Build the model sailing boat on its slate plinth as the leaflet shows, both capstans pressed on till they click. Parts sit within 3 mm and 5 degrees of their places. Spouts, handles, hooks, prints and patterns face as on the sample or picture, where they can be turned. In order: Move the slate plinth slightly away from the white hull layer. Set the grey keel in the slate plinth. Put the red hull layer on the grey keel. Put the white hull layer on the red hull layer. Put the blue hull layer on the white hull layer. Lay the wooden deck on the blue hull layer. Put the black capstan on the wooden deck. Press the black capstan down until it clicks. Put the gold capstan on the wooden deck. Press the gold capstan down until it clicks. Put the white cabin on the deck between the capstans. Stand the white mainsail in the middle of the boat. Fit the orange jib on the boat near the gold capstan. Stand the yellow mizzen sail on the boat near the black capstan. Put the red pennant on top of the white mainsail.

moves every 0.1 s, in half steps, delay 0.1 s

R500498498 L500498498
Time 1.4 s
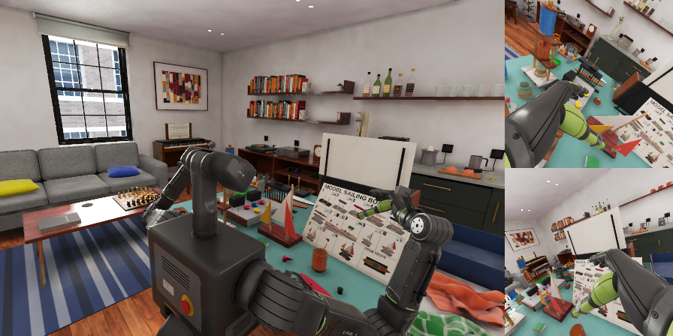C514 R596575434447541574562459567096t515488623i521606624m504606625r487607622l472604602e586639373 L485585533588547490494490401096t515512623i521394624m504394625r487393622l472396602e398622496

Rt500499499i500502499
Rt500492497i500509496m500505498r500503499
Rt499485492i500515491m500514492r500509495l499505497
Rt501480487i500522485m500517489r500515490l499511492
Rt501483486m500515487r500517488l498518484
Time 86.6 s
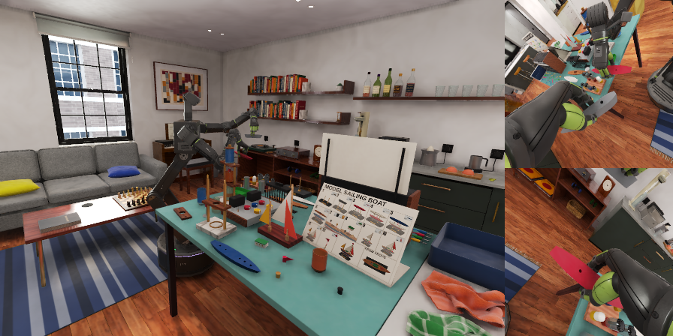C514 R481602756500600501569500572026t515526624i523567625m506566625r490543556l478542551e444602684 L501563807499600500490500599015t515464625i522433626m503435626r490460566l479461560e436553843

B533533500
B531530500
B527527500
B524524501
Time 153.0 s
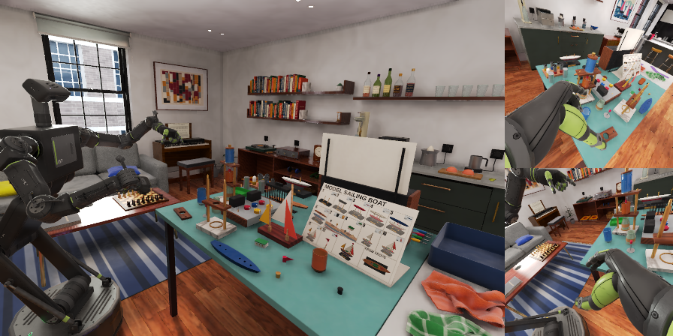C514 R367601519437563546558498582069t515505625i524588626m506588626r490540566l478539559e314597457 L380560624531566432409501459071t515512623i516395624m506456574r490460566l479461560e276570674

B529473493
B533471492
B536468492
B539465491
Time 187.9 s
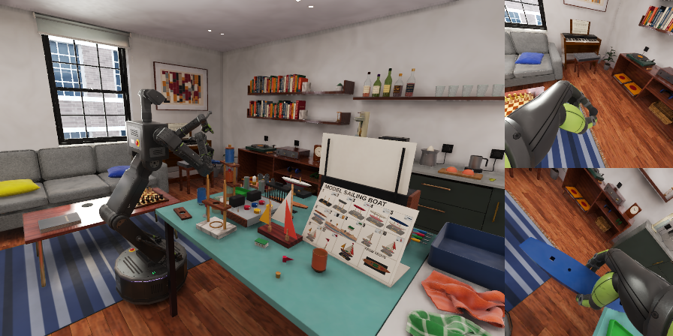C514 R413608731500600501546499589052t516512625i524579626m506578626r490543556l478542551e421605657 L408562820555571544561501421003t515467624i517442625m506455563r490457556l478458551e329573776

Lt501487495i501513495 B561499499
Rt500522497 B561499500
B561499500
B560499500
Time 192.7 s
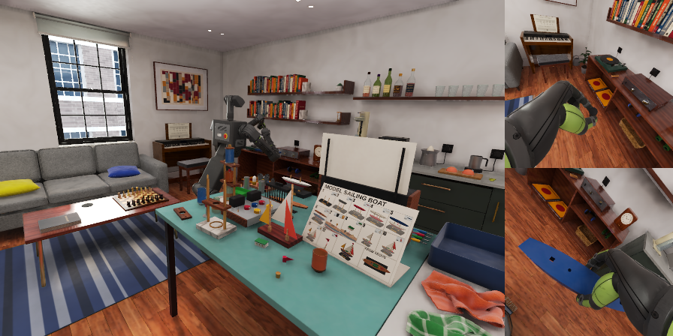C514 R538608861500600501546499589052t515512625i524579626m506578626r490543556l478542551e545605786 L534562950556571544561501420003t515467624i516442625m506455563r490457556l478458551e454573907

R523502454500504500500
R534504434500504500500
R542502419500504500500
R545502412500506500500
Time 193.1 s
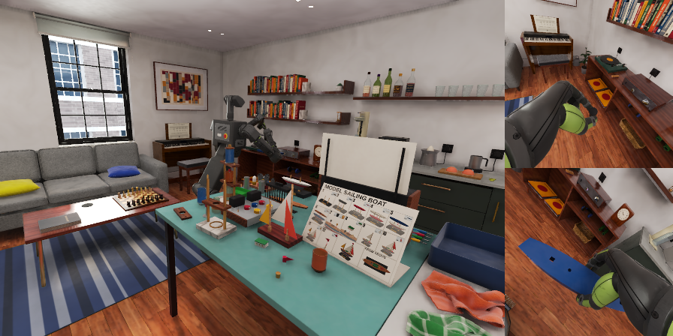C514 R545608849500600501548499587052t515512625i524579626m506578626r490543556l478542551e548605776 L534562950555571544561502420003t515467624i516442625m506455563r490457556l478458551e454573907

R545502412498506500500
R545502414498504502500
R546502416498504502500e471458341
R548500416498506500500e457460351
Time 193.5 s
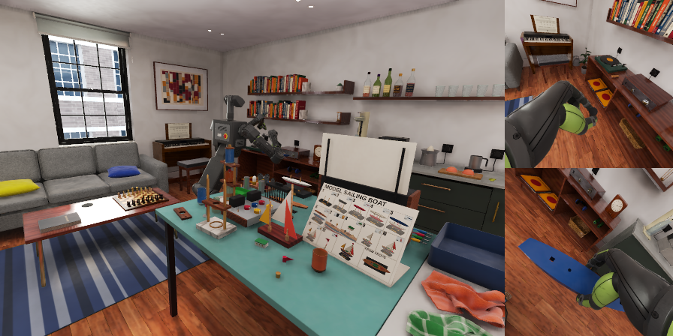C514 R556608828500600501552499585052t515512625i524579626m506578626r490543556l478542551e548600750 L534562950555571544561502420003t515467624i516442625m506455563r490457556l478458551e454573907

R548500416498506498500e445466367
R547500414498506498500e434478387
R551502409498506500500
R551502409498506500500
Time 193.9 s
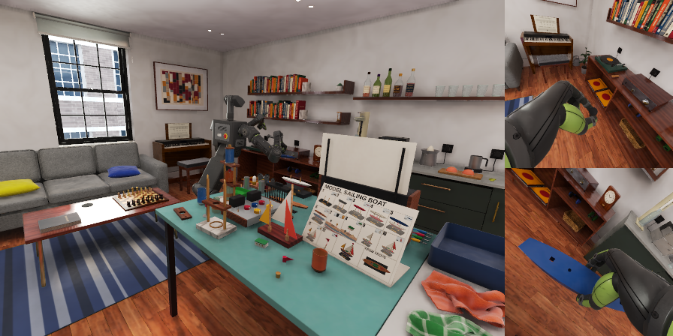C514 R567609808500600501555499583052t515512625i524579626m506578626r490543556l478542551e541592726 L534562950555571544561502420003t515467624i516442625m506455563r490457556l478458551e454573907

R550504407498508500500
R548504405498508500500
R541504402498508500500
R531504400498506500500
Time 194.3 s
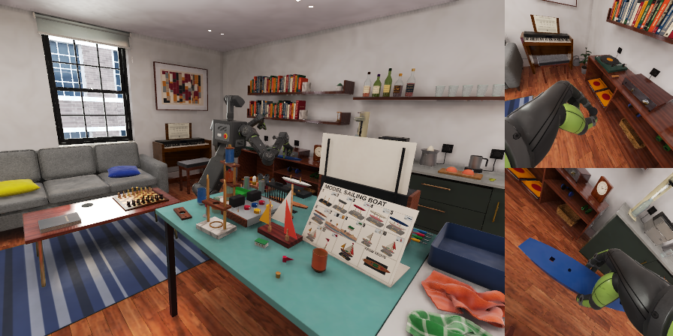C514 R579609788500600501559499580052t515512625i524579626m506578626r490543556l478542551e527596717 L534562950555571544561502420003t515467624i516442625m506455563r490457556l478458551e454573907

R520504398498506500500
R514504395498508500500
R506504394500508502500
R500504395500506502500t500522497i500490498m499490498
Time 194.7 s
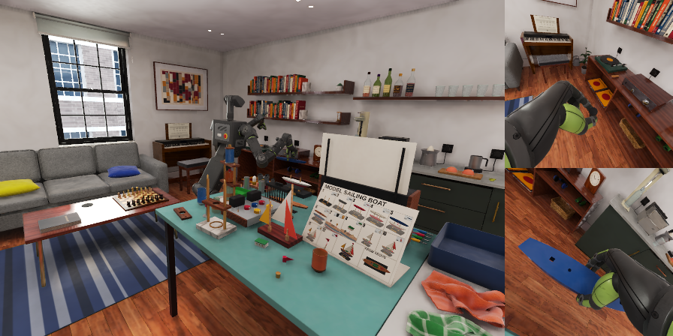C514 R584610765500600501563499577052t515512625i524578626m506578626r490543556l478542551e516601714 L534562950555571544561502420003t515467624i516442625m506455563r490457556l478458551e454573907

R498502395498506500500
R498502395498506500500
R498502395500506500500
R498502395500506500500
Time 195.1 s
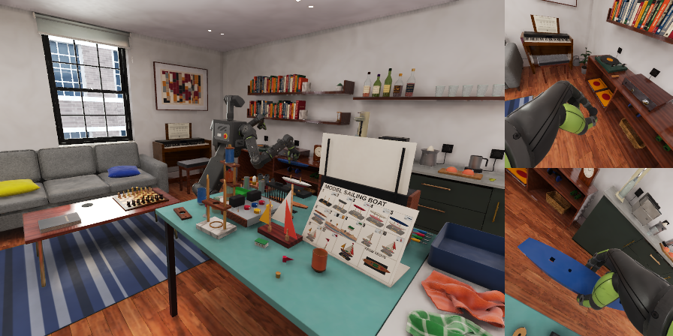C514 R584610741500600501567500574052t514512624i524578625m506579626r490543556l478542551e507602711 L534562950555571544561502420003t515467624i516442625m506455563r490457556l478458551e454573907

R496500397500506500500
R496500397
R498500399500504500500
R498500397498506500500
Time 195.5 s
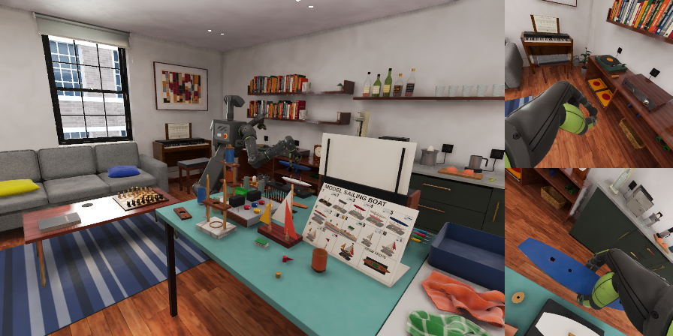C514 R584611718500600501569499572052t514512624i524578625m506579626r490543556l478542551e503601709 L534562950555571544561502420003t515467624i516442625m506455563r490457556l478458551e454573907

R498500397498506500500t502522497
R497502401500506500500
R499512413500506500500
R498524434
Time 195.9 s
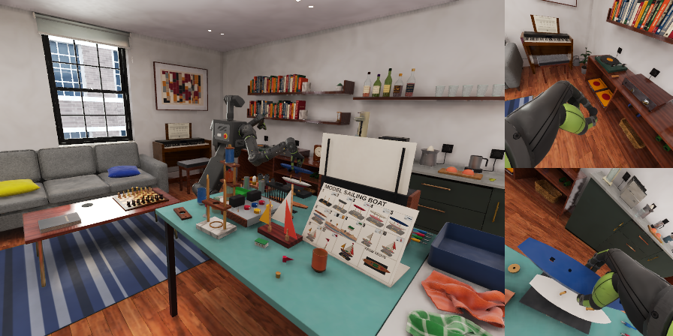C514 R584612695500600501573499569052t514512624i524578625m506579626r490543556l478542551e504595705 L534562950555571544561502420003t515467624i516442625m506455563r490457556l478458551e454573907

R498528464
R497524492
R497512509
R500500510
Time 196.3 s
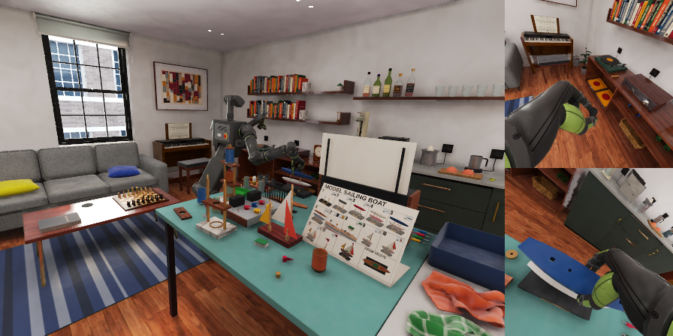C514 R583618687499600502574500567052t514512624i524578625m506579626r490543556l478542551e504594704 L534562950555571544561502420003t515467624i516442625m506455563r490457556l478458551e454573907

R501492508497498496500
hold
hold
R498494510497498496500t503522497
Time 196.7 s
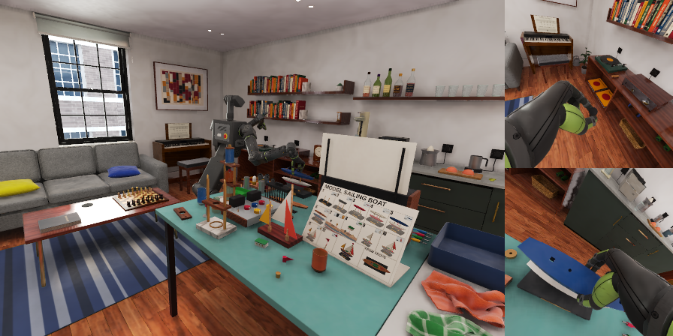C514 R584619687499600501574500567052t514512624i524578625m506579626r490543556l478542551e504594705 L533562950555571544561502420003t515467624i516442625m506455563r490457556l478458551e454573907

R497498509
R497500509497500496500
R499500506495500495500
hold
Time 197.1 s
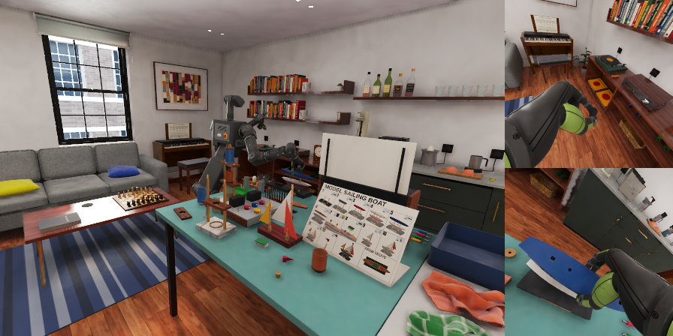C514 R583620687500600500575500566052t515512625i524579625m506578626r490543556l478542551e503595705 L533562950555571544561502420003t515467624i516442625m506455563r490457556l478458551e454573907

hold
hold
R497494509500496498500
R497496509
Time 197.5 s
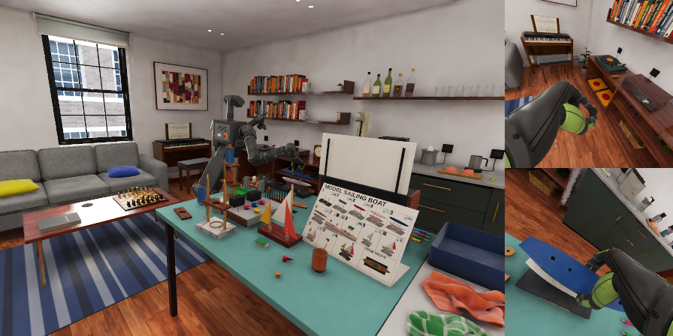C514 R584620687501600499575500566052t515512625i524579625m506578626r490543556l478542551e502596705 L534562950555571544561502420003t515467624i516442625m506455563r490457556l478458551e454573907

R499500508498496498500
R499506508
R499512508
R499518508
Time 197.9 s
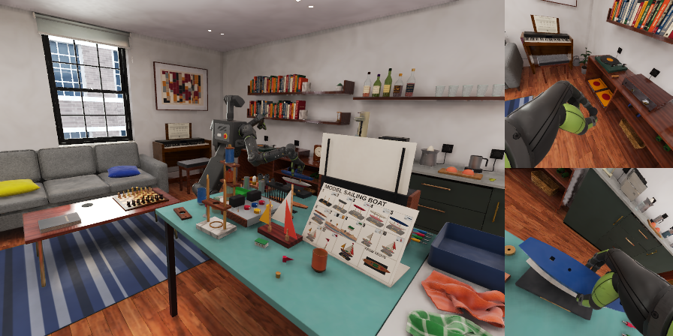C514 R584622687501600499574500567052t516512625i524579625m505578626r490543556l478542551e502596705 L533562950555571544561502420003t515467624i516442625m506455563r490457556l478458551e454573907

R499530506
R499534504t499521497i499489499m501490498
R499524506
R497512507
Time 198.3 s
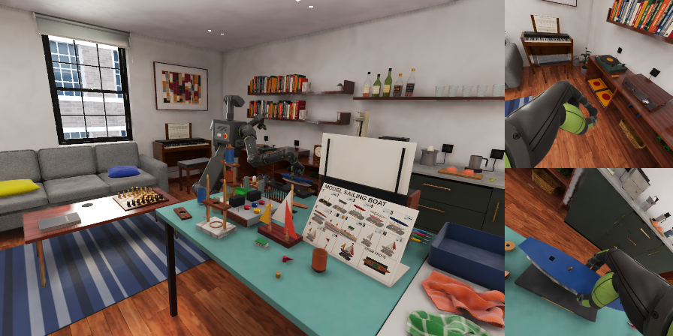C514 R584629687500600499574501567052t516512625i525579625m506579626r490543556l478542551e502598707 L534562950555571544561502420003t515467624i516442625m506455563r490457556l478458551e454573907

R497502507497496496500
R499496506497496496500
hold
hold
